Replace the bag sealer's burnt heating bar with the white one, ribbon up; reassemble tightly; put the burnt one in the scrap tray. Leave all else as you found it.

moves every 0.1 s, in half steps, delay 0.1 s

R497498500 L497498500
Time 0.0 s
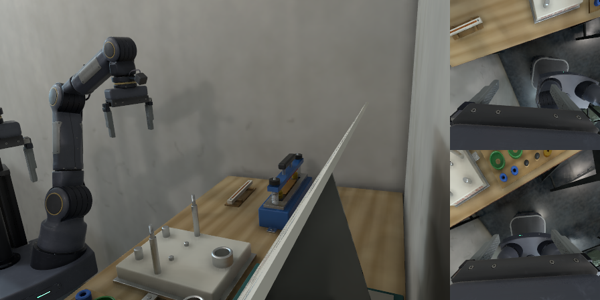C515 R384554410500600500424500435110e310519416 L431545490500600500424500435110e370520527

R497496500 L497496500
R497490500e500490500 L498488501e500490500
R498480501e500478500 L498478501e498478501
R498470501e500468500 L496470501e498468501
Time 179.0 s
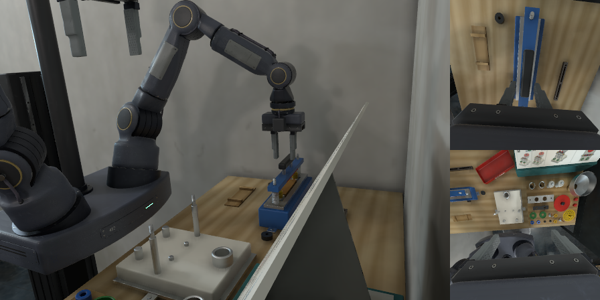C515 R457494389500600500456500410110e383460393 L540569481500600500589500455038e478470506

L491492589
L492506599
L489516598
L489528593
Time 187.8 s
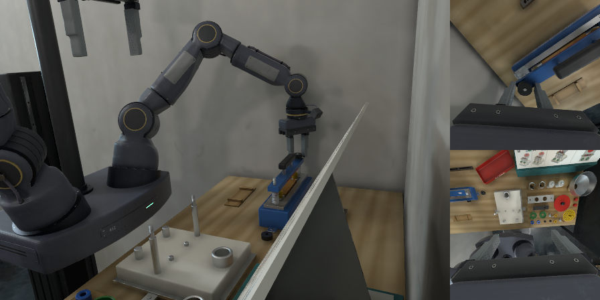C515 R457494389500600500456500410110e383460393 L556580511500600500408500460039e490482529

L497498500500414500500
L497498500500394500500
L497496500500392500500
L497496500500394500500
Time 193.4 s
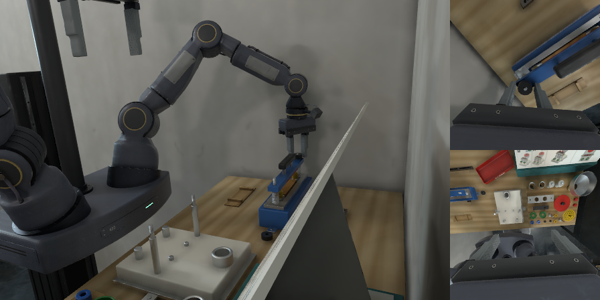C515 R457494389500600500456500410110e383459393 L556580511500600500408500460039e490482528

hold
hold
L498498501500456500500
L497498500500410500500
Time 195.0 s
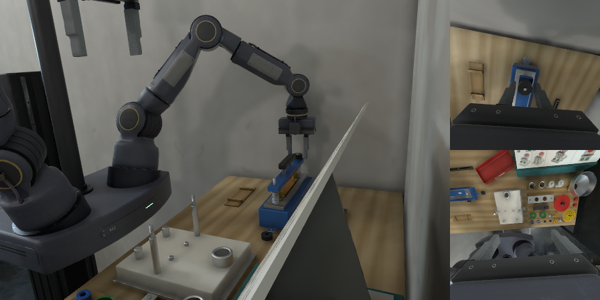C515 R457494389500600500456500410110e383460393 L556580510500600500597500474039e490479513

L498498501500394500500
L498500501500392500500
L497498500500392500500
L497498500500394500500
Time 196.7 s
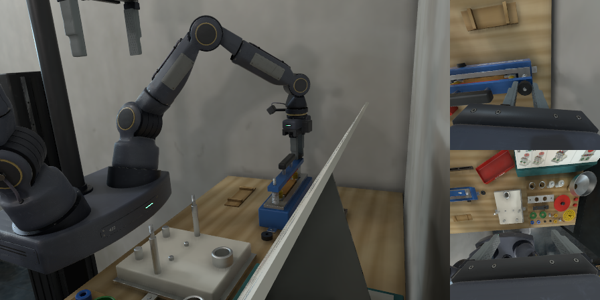C515 R457494389500600500456500410110e383460393 L556580511500600500569500572029e490479503

L499500498500608500500
L498500497500612500500e500500538
L498500497500610500500
L496500498500608500500
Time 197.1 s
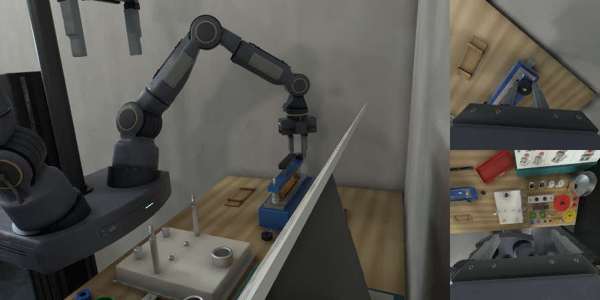C515 R457494389500600500456500410110e383459393 L556580511500600501600500499029e490478510

L496500498498608501500
L496500498498610501500
L496500498498608501500
L496500498498610501500
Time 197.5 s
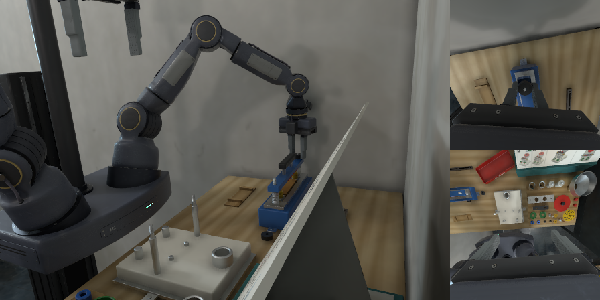C515 R457494389500600500456500410110e383459393 L556580511500600500568500427029e490479517

L496500498498610501500
L496500498500608500500
L496500498500608500500
L496500498500608500500
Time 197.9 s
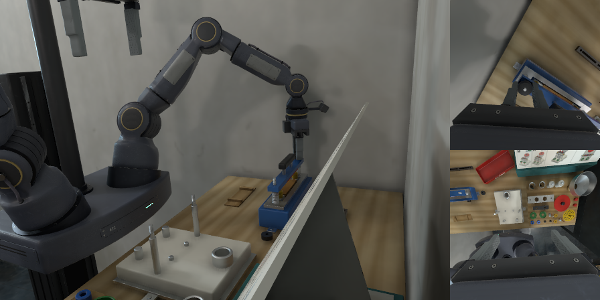C515 R457494389500600500456500410110e383459393 L556580511500600500484500401029e490480523

L494500499500610500500
L494500499500608500500
L496500501500600500511
L496500501500564500500
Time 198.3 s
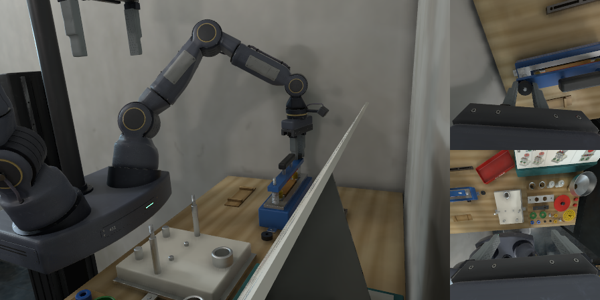C515 R457494389500600500456500410110e383459393 L556580510500600500418500443029e490482528

hold
L497498500500504500500
L500498500500492500500
L500498500500454500500
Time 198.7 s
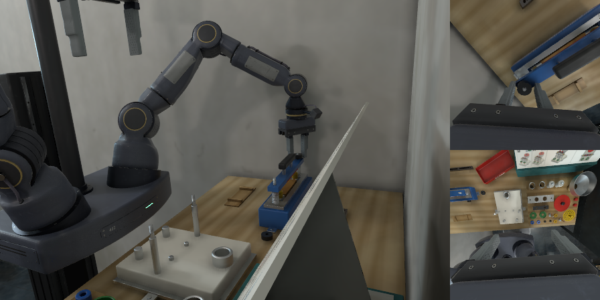C515 R457494389500600500456500410110e383459393 L556580510500600500408500460040e490482529

L497498500500414500500
L497498500500396500500
L497498500500392500500
L497498500500392500500
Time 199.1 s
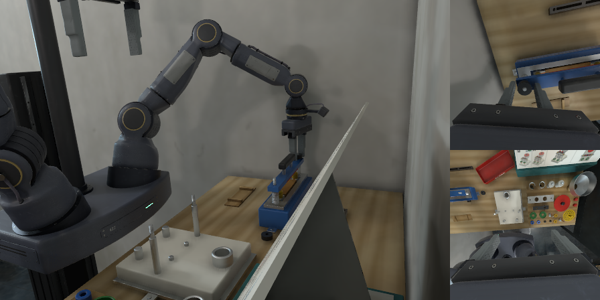C515 R457494389500600500456500410110e383459393 L556580511500600500449500414040e490481524

L497498500500392500500
L498498501500394500500
L497498500500392500500
L499498498500390500500
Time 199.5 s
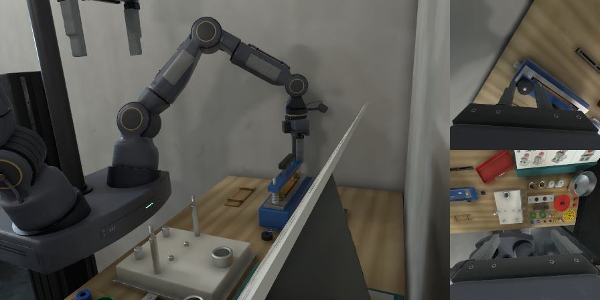C515 R457494389500600500456500410110e383459393 L556580511500600500528500404040e490479519

L497498500500392500500e502498480
L497498500500392500500
L497498500500390500500
L499498498500392500500
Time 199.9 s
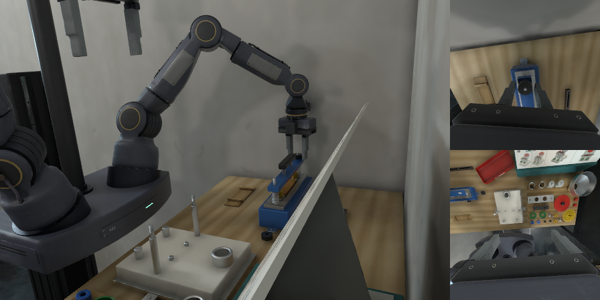C515 R457494389500600500456500410110e383459393 L556580511500600500584500445040e490479515

L498498501500392500500
L498498501500390500500
L497498500500394500500
L497498500500392500500
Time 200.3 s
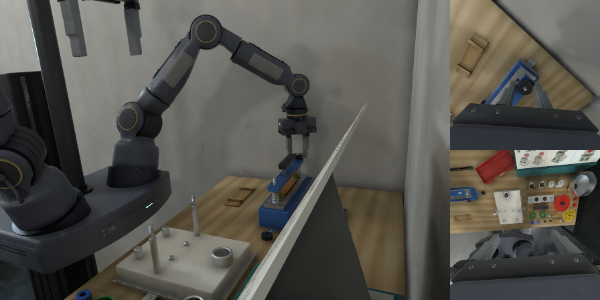C515 R457494389500600500456500410110e383459393 L556580511500600500597500523040e490478509

L497500500500392500500
L497500500500390500500
L498498501500400500482
L498498501500436500500
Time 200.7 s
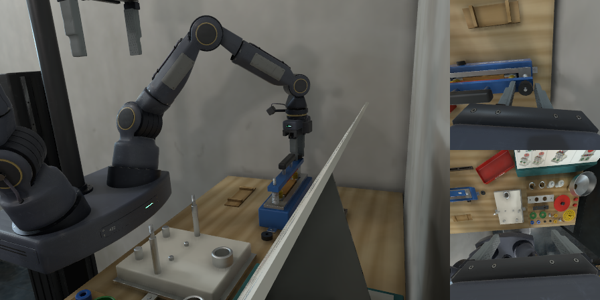C515 R457494389500600500456500410110e383459393 L556580510500600500551500586040e490479502

L499498498502476499500
hold
L497498500
hold
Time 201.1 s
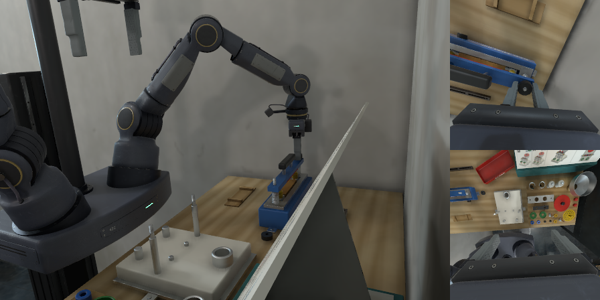C515 R457494389500600500456500410110e383459393 L556580511500600500523500597028e490479499

hold
hold
L497498500500546500490
L497498500500590500500
L497498500500608500500
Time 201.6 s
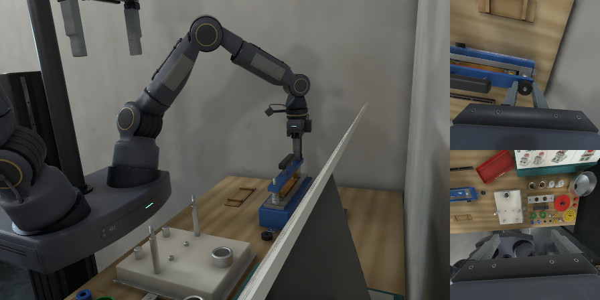C515 R457494389500600500456500410110e383459393 L556580511500600500545500589028e490479500

L497498500500610500500
L497498500500608500500
L497498500500608500500
L497498500500608500500
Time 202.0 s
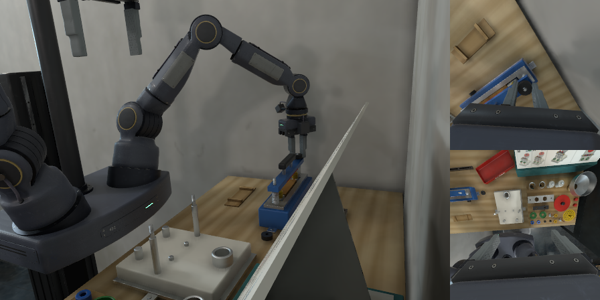C515 R457494389500600500456500410110e383459393 L556580511500600500598500519028e490478509

L497498500500608500500
L496498498500610500500
L496498498500608500500
L496498498500606500500
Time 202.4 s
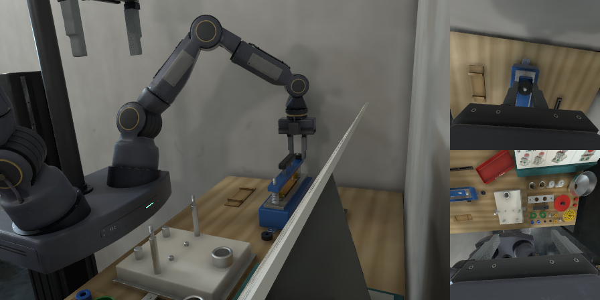C515 R457494389500600500456500410110e383459393 L556580511500600500587500451028e490478513

L496498498500610500500
L497498500500610500500
L497498500500608500500
L497498500500610500500
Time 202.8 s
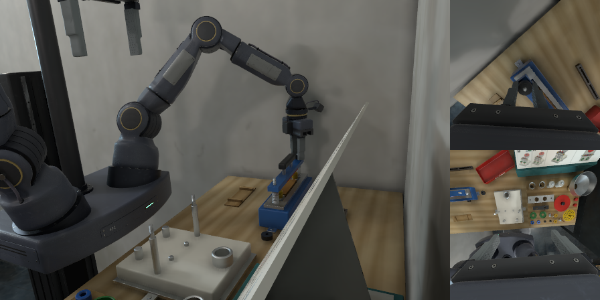C515 R457494389500600500456500410110e383459393 L556580511500600500524499403028e490479519

L497498500500608500500e502510529
L497498500500608500500
L497498500500610500500
L497498500500608500500
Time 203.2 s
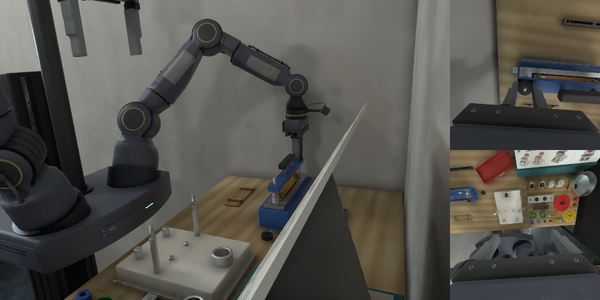C515 R457494389500600500456500410110e383459393 L556580511500600499446500416028e490481525

L497498500500600500511
L497498500500562500500
L497498500500524500500
hold
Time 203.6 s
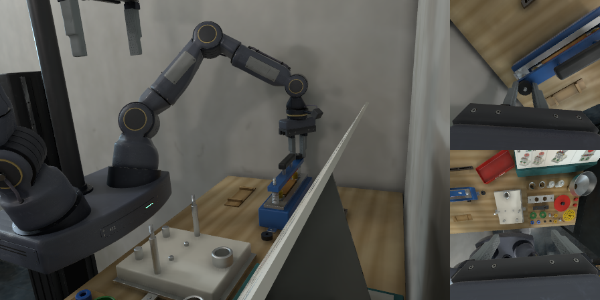C515 R457494389500600500456500410110e383459393 L556580511500600500408499460035e490482529

L497498500502492499500
L497500500502456499500
L497498500500416500500
L499498498500396500500
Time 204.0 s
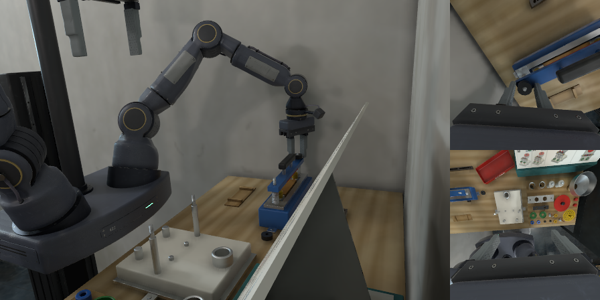C515 R457494389500600500456500410110e383459393 L556580511500600500419500441039e490482528

L499498498500394500500
L497498500500394500500
L497498500500392500500
L497498500500392500500
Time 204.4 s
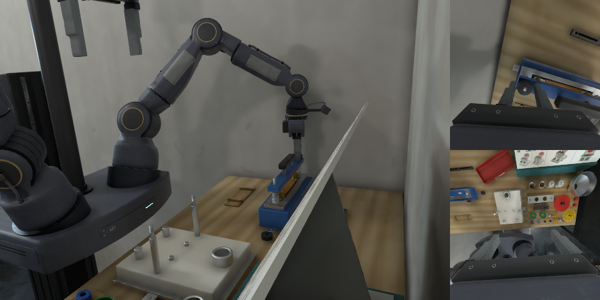C515 R457494389500600500456500410110e383459393 L556580511500600500486500401039e490480523

L497498500500392500500
L497498500500392500500
L497498500500394500500
L498498501500392500500
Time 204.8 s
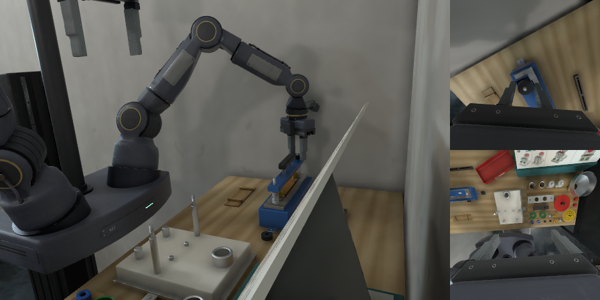C515 R457494389500600500456500410110e383459393 L556580510500600500569500428039e490479516

L498498501502394499500e501498479
L497498500502394499500
L497500500500392500500
L499498498500394500500
